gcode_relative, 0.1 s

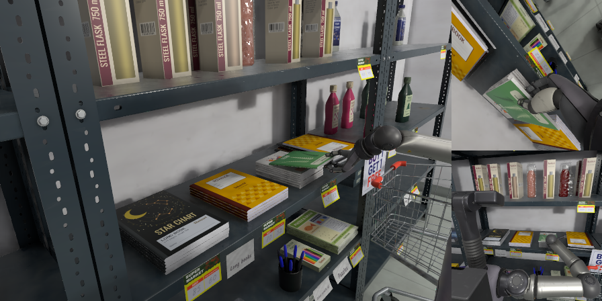R 520 -313 91, 100 0 0, 0 0 -100, 4, tips 12 36 103, 17 51 106, 3 53 104, -10 53 102. Base. Camera 55 593 459, 68 -65 -32, -70 -71 -5

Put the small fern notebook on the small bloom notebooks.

G91 G1 X0.0 Y0.0 Z0.0 A0.0 B0.0 C0.0 S1.7
M100 (thumb) -0.9 -4.9 1.1
M100 (index) 0.1 3.2 0.1
M100 (middle) 0.0 2.1 0.1
M100 (ring) 0.0 2.1 0.1
